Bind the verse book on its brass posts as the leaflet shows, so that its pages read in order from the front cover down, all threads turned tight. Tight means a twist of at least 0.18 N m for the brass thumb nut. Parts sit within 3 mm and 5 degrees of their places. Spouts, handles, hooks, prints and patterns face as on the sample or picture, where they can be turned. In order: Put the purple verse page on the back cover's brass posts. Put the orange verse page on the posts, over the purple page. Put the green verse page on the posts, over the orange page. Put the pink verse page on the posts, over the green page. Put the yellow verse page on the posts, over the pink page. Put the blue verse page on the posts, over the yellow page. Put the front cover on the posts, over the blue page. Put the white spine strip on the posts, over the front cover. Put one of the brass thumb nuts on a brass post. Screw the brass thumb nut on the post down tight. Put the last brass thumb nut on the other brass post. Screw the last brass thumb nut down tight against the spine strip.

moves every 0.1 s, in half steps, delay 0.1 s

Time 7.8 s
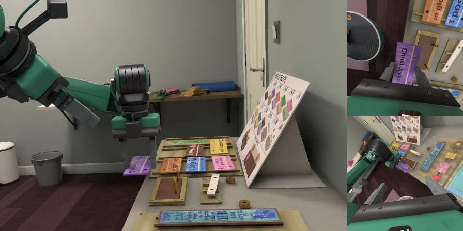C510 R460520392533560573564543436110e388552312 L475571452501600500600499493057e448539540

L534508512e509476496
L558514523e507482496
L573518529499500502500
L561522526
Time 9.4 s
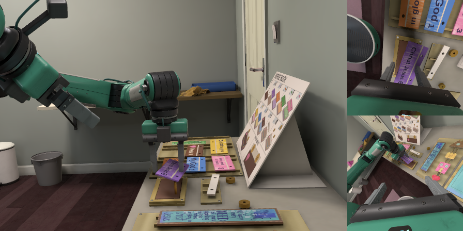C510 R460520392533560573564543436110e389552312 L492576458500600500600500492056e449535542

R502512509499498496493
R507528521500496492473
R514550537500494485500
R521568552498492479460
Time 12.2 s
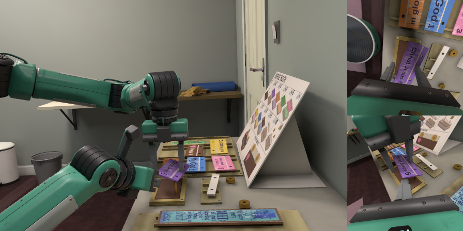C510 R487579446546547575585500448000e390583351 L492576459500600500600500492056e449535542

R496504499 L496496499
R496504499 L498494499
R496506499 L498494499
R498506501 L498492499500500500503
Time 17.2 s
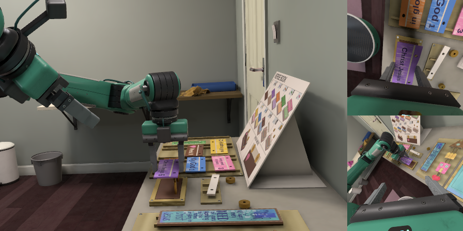C510 R460520392533560572564542435110e389552312 L492576458500600500600500493057e449535542

hold
hold
hold
R497500503
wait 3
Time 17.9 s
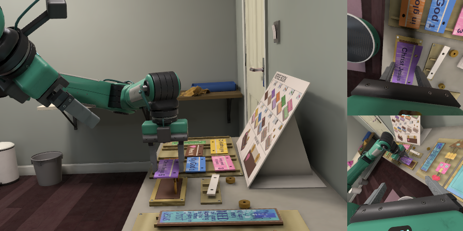C510 R460520392533560572564542435110e389552312 L492576458500600500600500493057e449535542

L498504499
L498506499
L496512499
L496516501
L498528501
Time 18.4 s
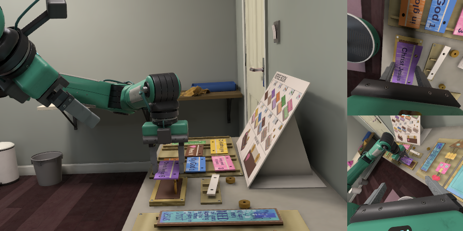C510 R460520392533560572564542436110e389552312 L492578458500600500600500493057e448536542

L500536500
L498540499
L496536501
L498520501
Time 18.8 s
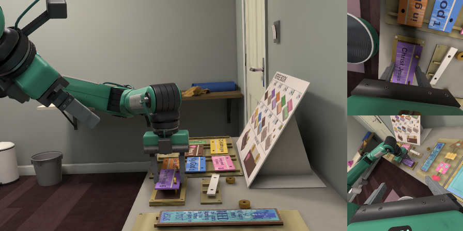C510 R460520392533560572564542435110e389552312 L492585458500600500600500493057e447539542

hold
L498500499
hold
L498500499500500500510
hold
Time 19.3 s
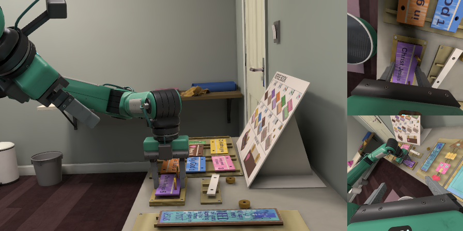C510 R460520392533560572564542436110e389552312 L492587458500600500600500493057e447540542

hold
hold
L496498501
L496484501
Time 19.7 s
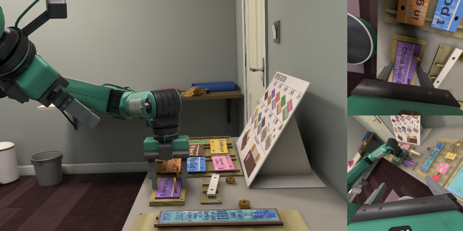C510 R460520392533560572564542435110e389552312 L492587458500600500600500493067e447540542

L498466501501502498500
L498442508499514496500
L498428514500532494500
L497442526500554492500
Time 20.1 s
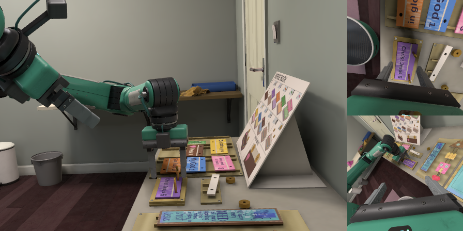C510 R460520392533560573564542436110e389552312 L492578459502600500599498486067e448537543

L497468532501570488500
L498486537502576486500
L500494537504578487500
L499496539508578488500
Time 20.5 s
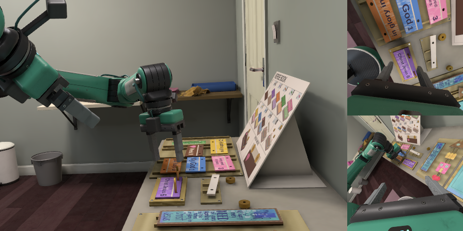C510 R460520392533560573564542436110e389552312 L492571467511599497574490433067e444530554

L497496539510578488500
L498496537511578489500e490486520
L498498537513578491500e494482515
L498498537514578494500
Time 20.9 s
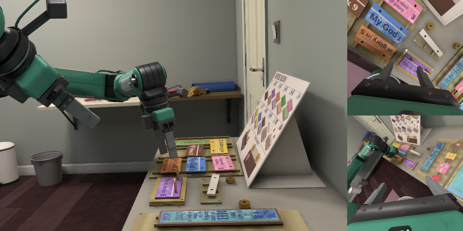C510 R460520392533560572564542436110e389552312 L492571474517598497531491405067e440527560

L498500537516576494500
L498500537516576496500
L498502537516578500500
L498502537516578502500
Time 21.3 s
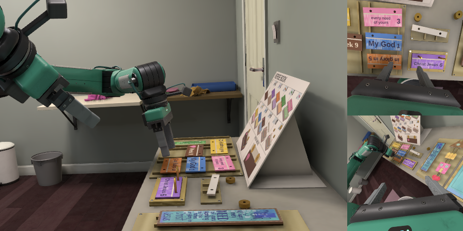C510 R460520392533560572564542435110e389552312 L492570483518598497467503406067e435523568

L498502537515578504500
L498504537515578506500
L498504537514578508500
L498506537511578511500
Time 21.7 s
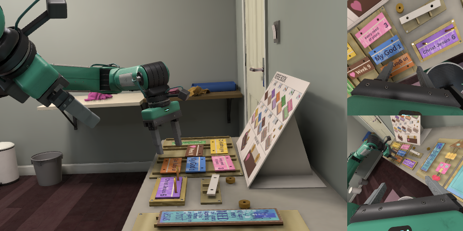C510 R460520392533560572564542435110e389552312 L492571491512599499421509440067e432521572

L498506537509578513500
L499508535507578512500
L497512532505572512500
L497518524504550509500
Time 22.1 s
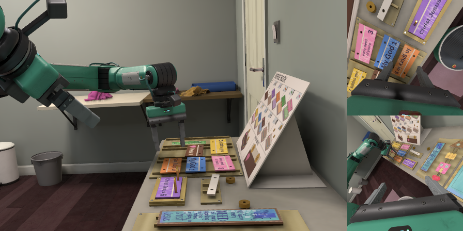C510 R460520392533560572564542435110e389552312 L493573499503600500400503492067e430520574

L496522513501528504500e518508480
L498514506499512502500e521504479
L498504501
hold
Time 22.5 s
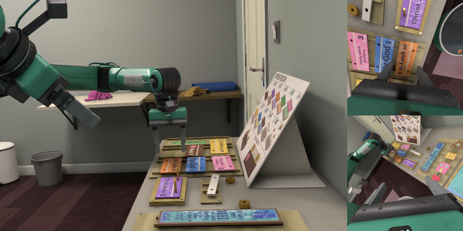C510 R460520393533560572564542435110e389552312 L493576501500600500400500505067e429520575

hold
L498512499
L496524499502502501500
L496540499
L496548499
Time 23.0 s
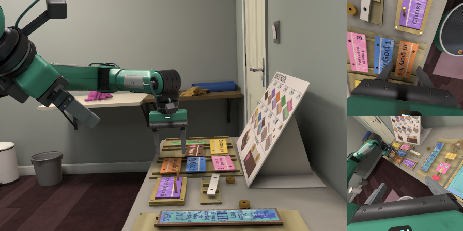C510 R460520392533560572564542435110e389552312 L492578501500600500400500505067e429521574

L496544501
L498530501
L498516499
hold
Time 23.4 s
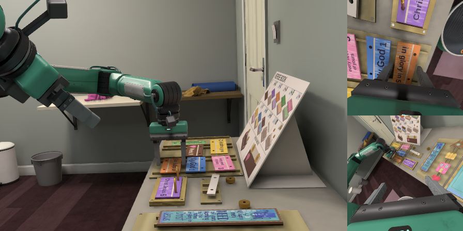C510 R460520392533560572564542435110e389552312 L492587501500600500400500506067e429523574

hold
L498500499501500498490
hold
hold
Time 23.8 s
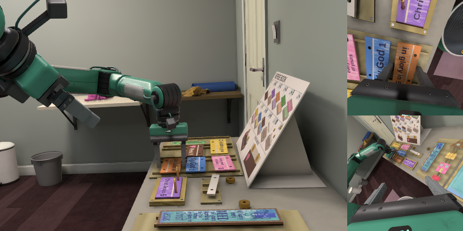C510 R460520392533560572564542435110e389552312 L492588501500600501400500506059e429524574

hold
L498500501500500500497
L498500501500500500496
L496500499
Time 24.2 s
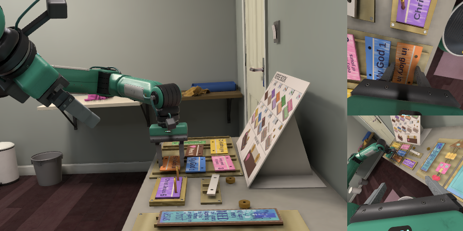C510 R460520392533560572564542435110e389552312 L492588501500600501400500506054e429524574

hold
hold
hold
L498484499
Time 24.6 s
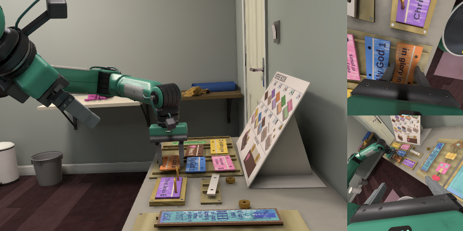C510 R460520392533560572564542435110e389552312 L492588501500600501400500506054e429524574

L498464499500498500503
L496442491499480496500
L495430480498460491500
L498442470497442489497
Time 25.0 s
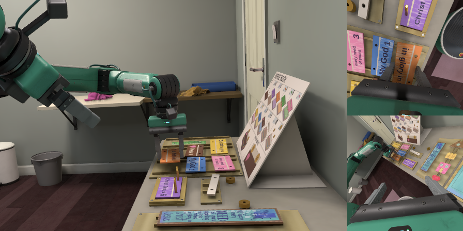C510 R460520393533560572564542435110e389552312 L492577499503600500400503491057e430521574

L497468466495428488500
L498486464491422487500
L498492462489422489500
L498496462488422490500e531512465
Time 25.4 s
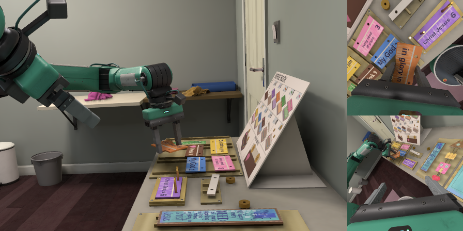C510 R460520392533560572564542435110e389552312 L492572491512599499420509440055e432522572

L496498463486422492500
L496498463485424494500
L498498464485424496500
L498500464484424498500
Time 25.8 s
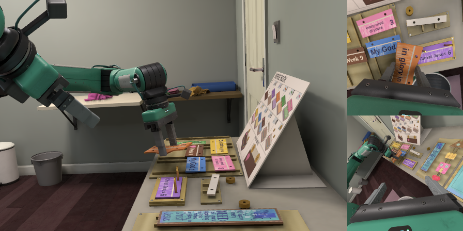C510 R460520392533560572564542435110e389552312 L492571485517599498459505409055e434523569

L496500462484424500500
L496500463484422504500
L498500464484422506500
L498502464486424506500e533520449
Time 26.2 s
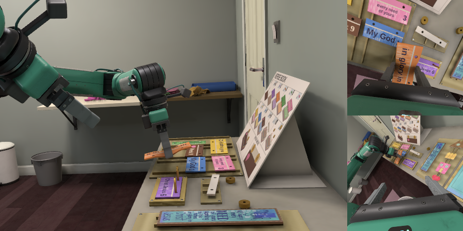C510 R460520392533560572564542435110e389552312 L492571477517598497516494401055e438526564

L498504464487422509500e534518445
L496504462489422509500
L496504462492424512500
L498506464494424513500
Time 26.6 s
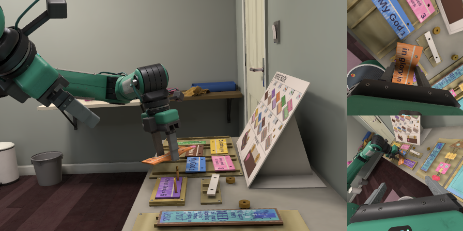C510 R460520392533560572564542435110e389552312 L492572469513599497567489427055e442529557

L498508464494422513500
L495510465496424513500
L495514467501430513500
L496520476502450509500
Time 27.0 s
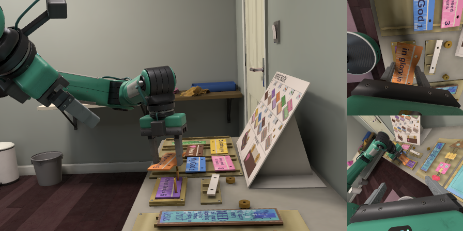C510 R460520392533560572564542435110e389552312 L492574460502600500598498480055e448534545

L497522487501472504500
R498500501 L497516497499488502500
hold
hold
